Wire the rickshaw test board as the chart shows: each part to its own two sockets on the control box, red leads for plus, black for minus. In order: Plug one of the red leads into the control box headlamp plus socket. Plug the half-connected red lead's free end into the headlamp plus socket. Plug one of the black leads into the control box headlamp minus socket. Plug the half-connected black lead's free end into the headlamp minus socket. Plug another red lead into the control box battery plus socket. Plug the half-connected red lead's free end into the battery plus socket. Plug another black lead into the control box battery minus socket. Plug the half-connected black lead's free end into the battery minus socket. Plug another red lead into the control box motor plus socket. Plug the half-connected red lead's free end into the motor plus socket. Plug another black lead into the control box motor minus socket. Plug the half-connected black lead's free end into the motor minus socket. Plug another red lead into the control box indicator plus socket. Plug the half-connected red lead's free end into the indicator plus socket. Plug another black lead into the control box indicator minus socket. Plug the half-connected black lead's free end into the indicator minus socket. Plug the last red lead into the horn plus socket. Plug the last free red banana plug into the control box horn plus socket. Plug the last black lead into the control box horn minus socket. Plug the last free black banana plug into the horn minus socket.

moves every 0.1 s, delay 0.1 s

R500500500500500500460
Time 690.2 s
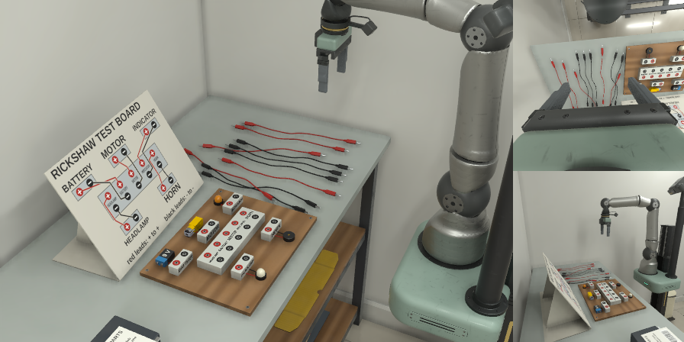C534 R543681611500600500455500411110e610625550

R489507496498502496460
R472517489494506490460
R460524485492508486460
R459525484491509486460
R460525484491509487483
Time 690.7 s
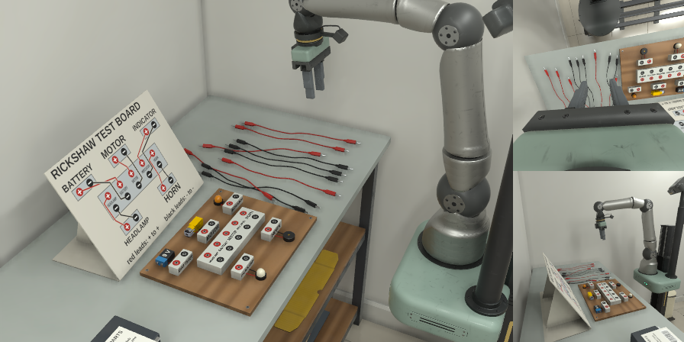C534 R529690605517598488445500417030e593628561

R460527485490508487500
R463529487489508487500
R467534490489509487500
R475540495489509488500
R483546500489508489500
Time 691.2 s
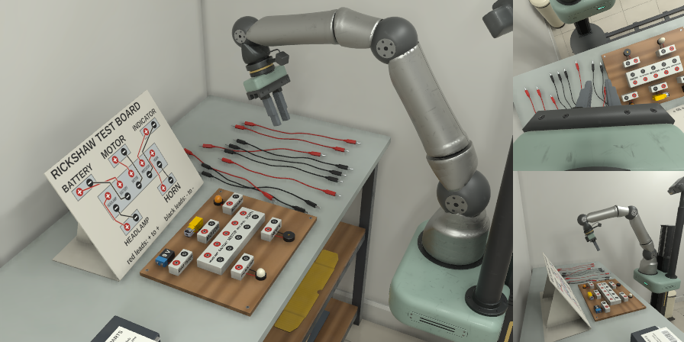C534 R511706599536588468433500426024e570639572

R489549504489508490500
R490550506489508490500
R491549506489507490500
R491549506489507491500
R492544504490507493500
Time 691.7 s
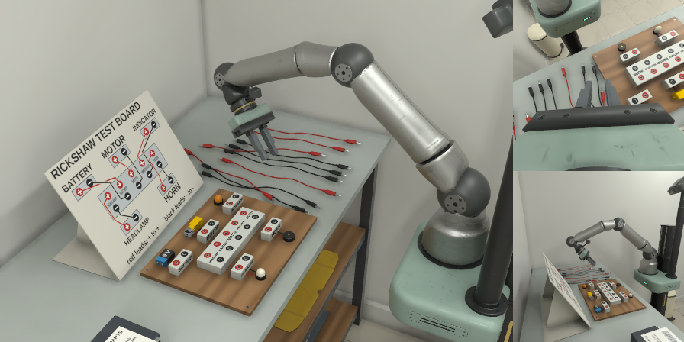C534 R504735601546568443422500437024e548664589

R493537504492506495500
R496529503494504496500
R497523501
R499514500499501499500
hold
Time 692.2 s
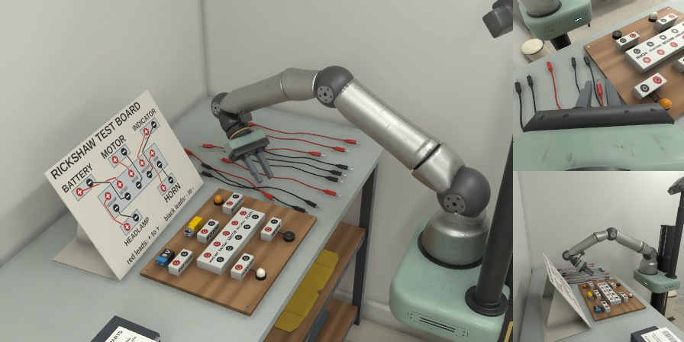C534 R502750602547559434418500442024e543678596

R500501501
hold
hold
R501501499
R502509497
R503517495
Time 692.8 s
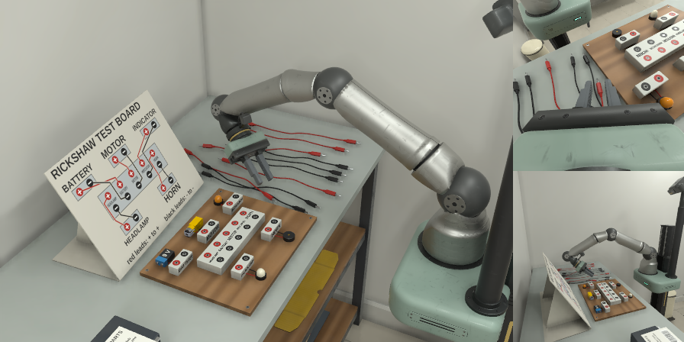C534 R502751602547559434418500443024e543678596

R504518494
R504516495
R502512497
R500509499
hold
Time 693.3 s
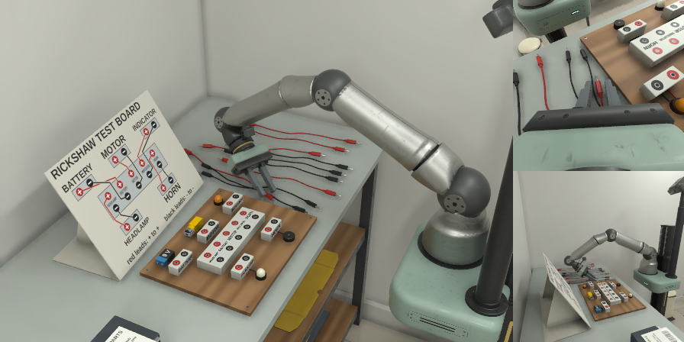C534 R503760600547559434418500443024e542680596

R500501500
hold
hold
R500501500500499500476
hold
R500501499500500501500
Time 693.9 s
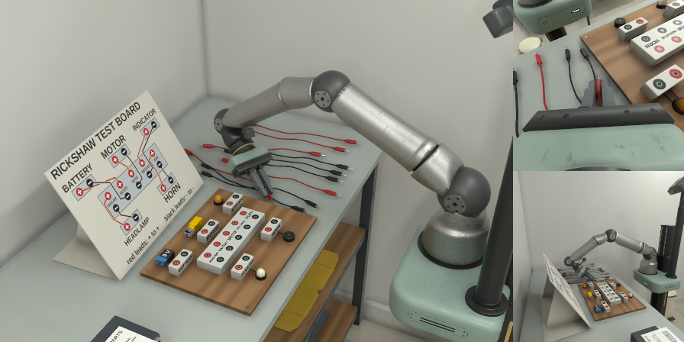C534 R504760600547559434419501442011e542681596

hold
hold
hold
R497482501504498503500
R495462503509495507500
R492452506513494510500
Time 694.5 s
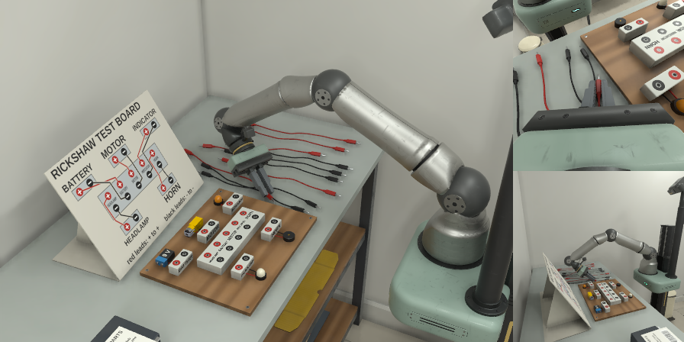C534 R503755600546563438420500440010e544673592

R489453509513494510500
R487454510513493510500
R487455511513493511500
R488455511513494512500
R488455510513494513500
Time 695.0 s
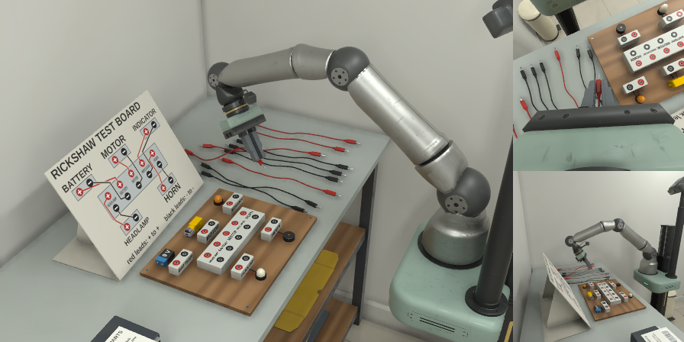C534 R497729606537585462428500431010e552657583

R488457510512493513500
R490458509512493512500
R496461500511492512500
R505467489510492512500
R517481475507492510500
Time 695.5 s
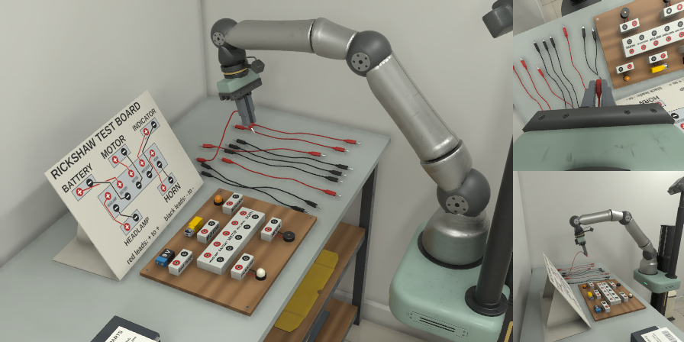C534 R492706608518597486438500421010e564643573

R526494463505492506500
R530501457503492504500
R531503457502492504500
R532503457502492504500
R531502457502492504500
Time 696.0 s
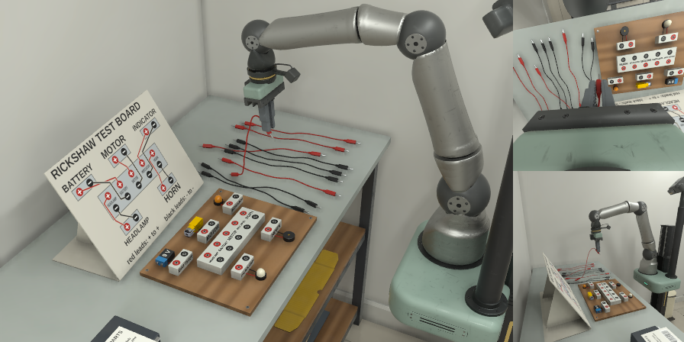C534 R507704587508600496451500413010e589628557

R531503458502493504500
R531503458502493504500
R530503456502492504500
R526505457501491505500
R507510465502488507500
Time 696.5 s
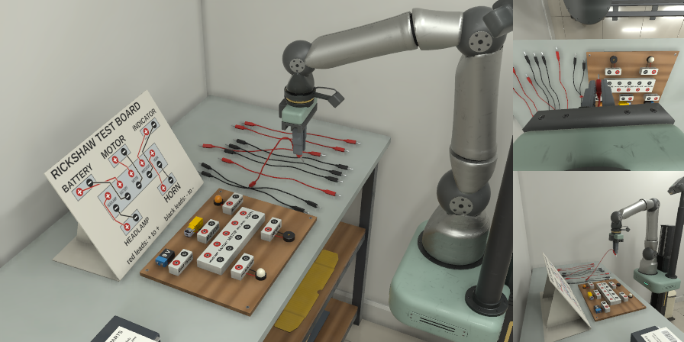C534 R524706564499600501465500406010e613625545

R485514474502486508500
R467517484502485509500
R457518492502485510500
R452519496501485511500
R450519497500485512500
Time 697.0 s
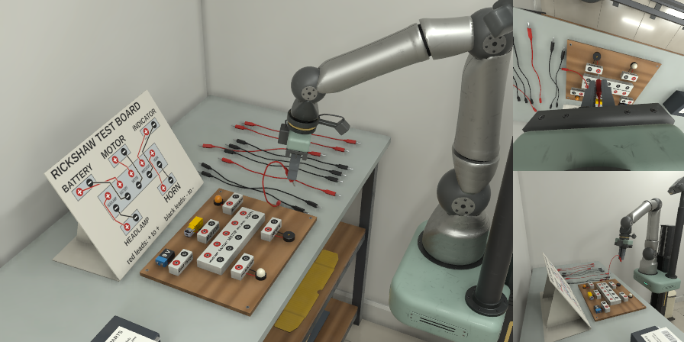C534 R511714553482598502491500400010e604625547

R451519497500485512500
R452519497500485511500
R452519497499485511500
R455520495498485511500
R462522490497487511500
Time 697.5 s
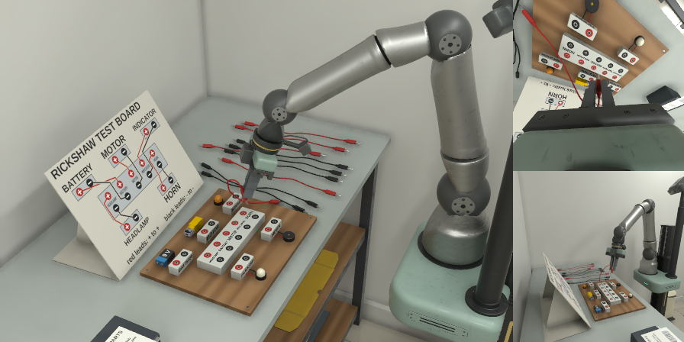C534 R485725550463593493520500402010e585629553

R470522483497488511500
R478522479497489510500
R483522477497489509500
R486521478497491507500
R488519481497493506500
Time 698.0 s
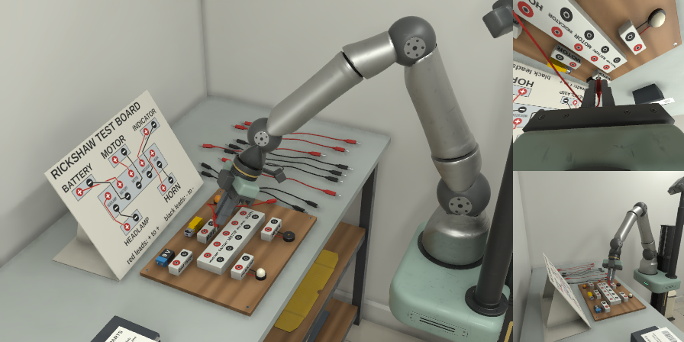C534 R472737540451584478541500409010e572635561

R491517487498495504500
R494514493498497503500
R497508496
hold
hold
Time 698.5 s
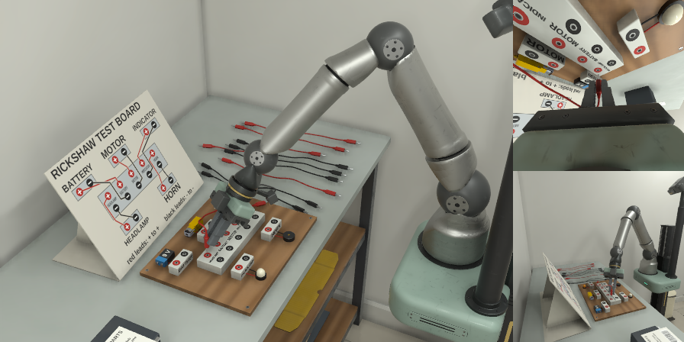C534 R468745534448581472547500412010e567639566

hold
hold
R500503500
R500507501
R500507501
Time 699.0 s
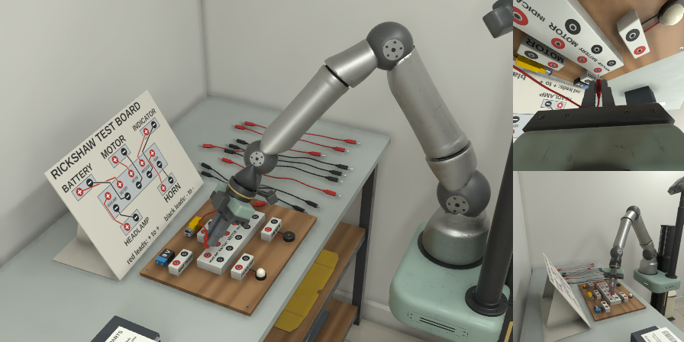C534 R468745534448581472547500412010e566640567

R500505500
R500505499
R500505500
R500503500
hold
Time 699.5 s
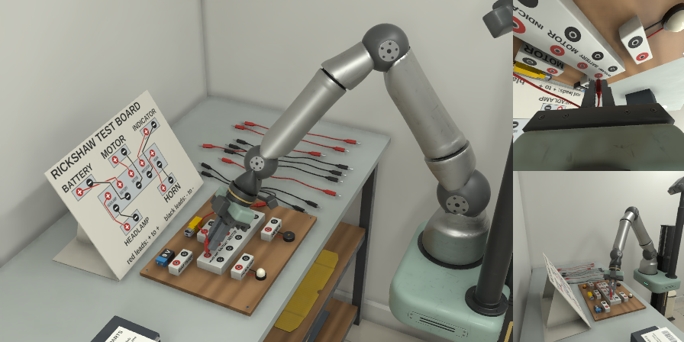C534 R468748535447580472547500412010e565641568

hold
R500506500
R500511500
R500514500
R500514500
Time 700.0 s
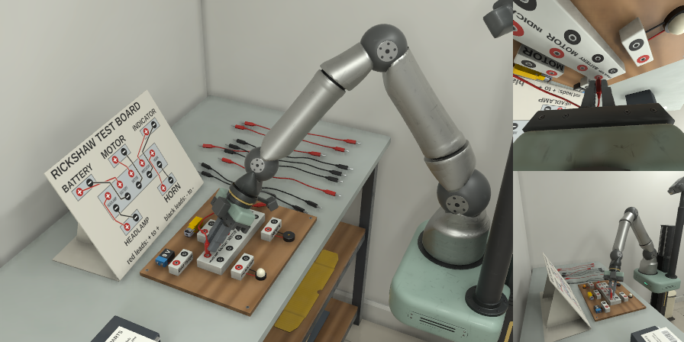C534 R468750535447580472547500412010e563642569

R501513501
R501511501
hold
R501509501501500497500
hold
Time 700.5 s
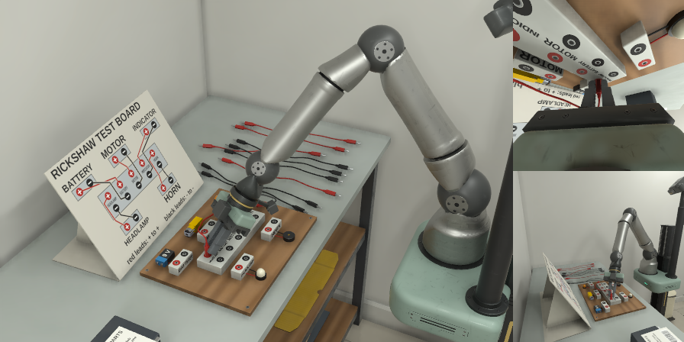C534 R468751534446579472547500412010e563643570

hold
R501504501
R501499501
R501498501
hold
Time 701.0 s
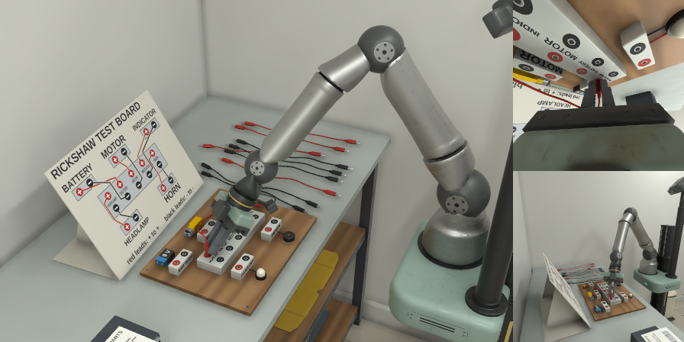C534 R468751534448581472547500412010e563642568

hold
R501498501500500500514
hold
hold
hold
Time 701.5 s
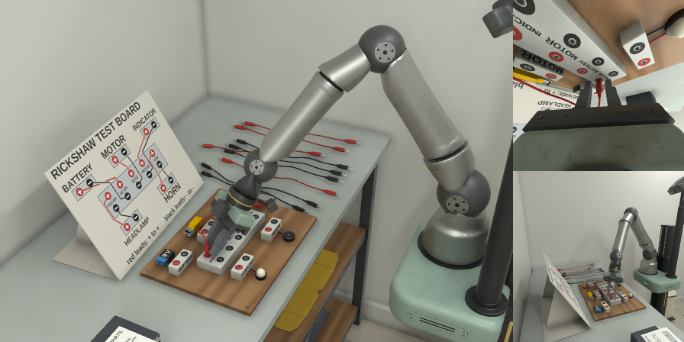C534 R468750535448581472547500412024e563642568

R505494503
R515481509501500499500
R521477515503500495500
R520484520506500489500
R515492522508500484500
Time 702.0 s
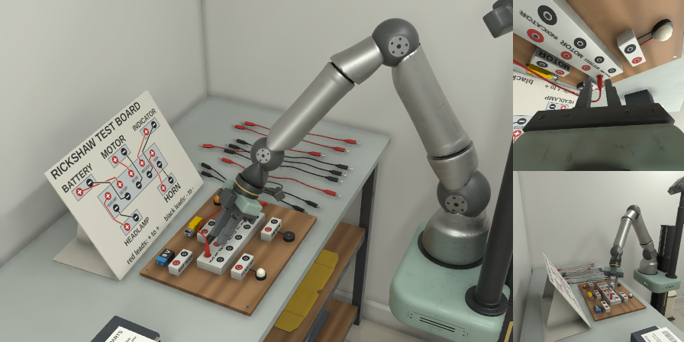C534 R475743540452584475547500412024e572635563

R513497522509500483500
R511500522509500483500
R510500522509500483500
R510500522509500483500
R510501521509500483500
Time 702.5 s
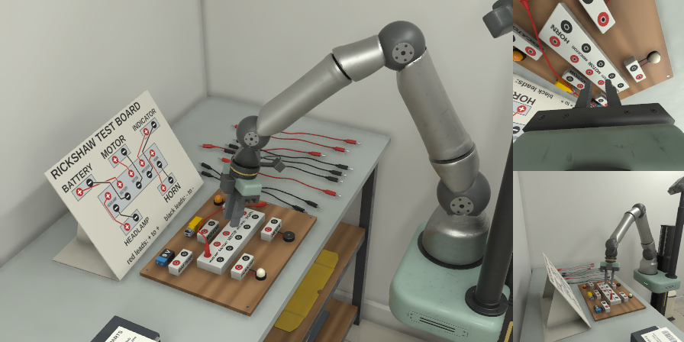C534 R481742552481598490547500412024e568636557

R510501520509500483500
R510501520509500483500
R510501521509500483500
R509501520509500483500
R509502520509500483500
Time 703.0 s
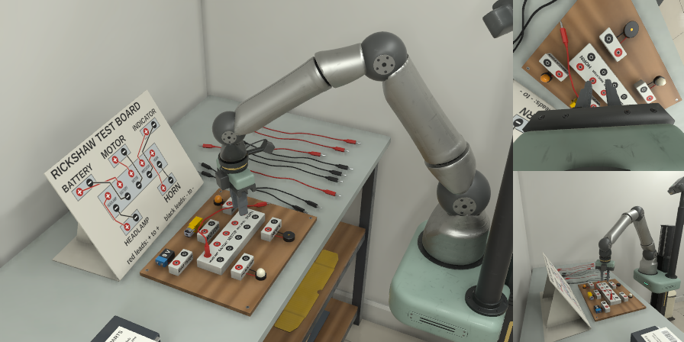C534 R487742563513599507547500412024e558643556

R510502520509500484500
R510502521509500484500
R509502520509500483500
R509502520509500483500
R509502520509500483500
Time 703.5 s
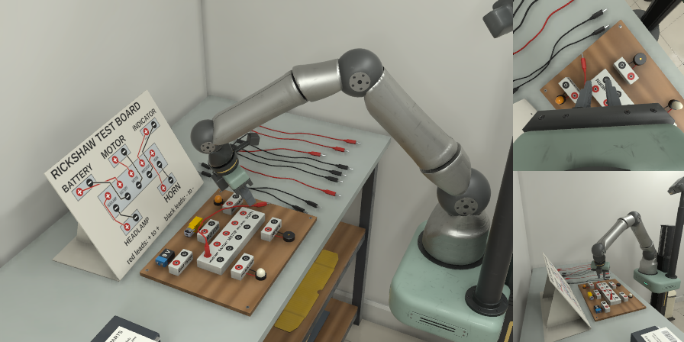C534 R492743574543587523547500412024e546652555

R509502520509500483500
R509504520508500483500
R508506517507500486500
R506511513506500490500
R504511508504500493500
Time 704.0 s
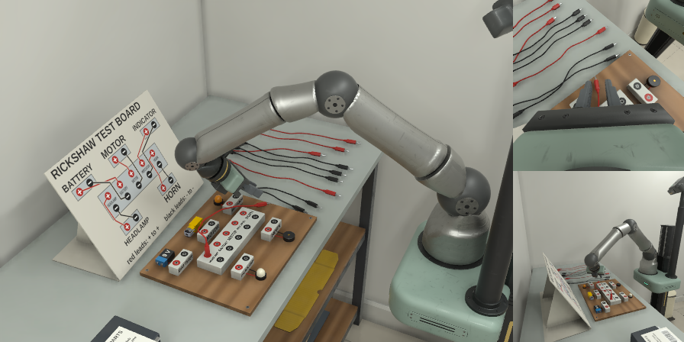C534 R497745585566567535547500412024e536664555

hold
hold
hold
hold
hold
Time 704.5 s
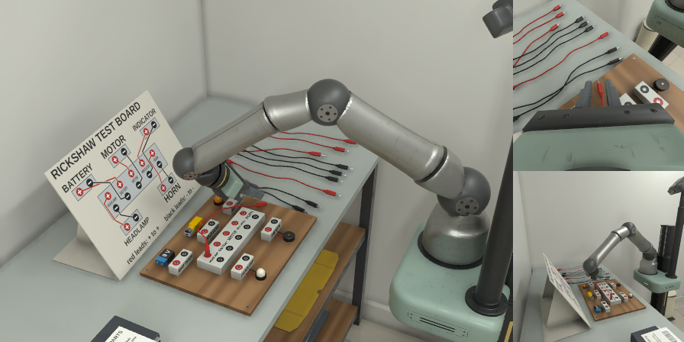C534 R497747586569563536547500412024e535666555

R501504500497496505500
R502507499495492510500
R503507500494491512500
R502509501493492511500
R502513502495495507500
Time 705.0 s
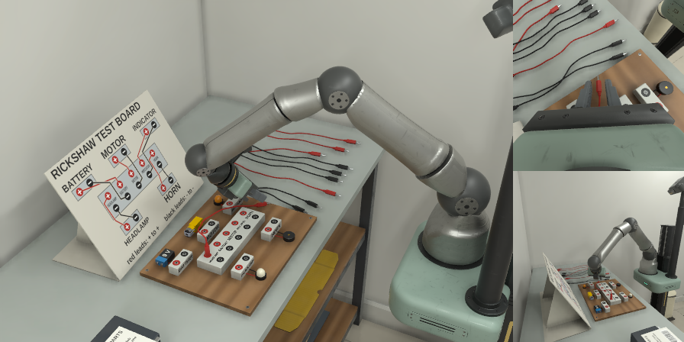C534 R498751586553576537557500418024e542657556

R502517502
R501516501
R501510501
R500504500
R500502500
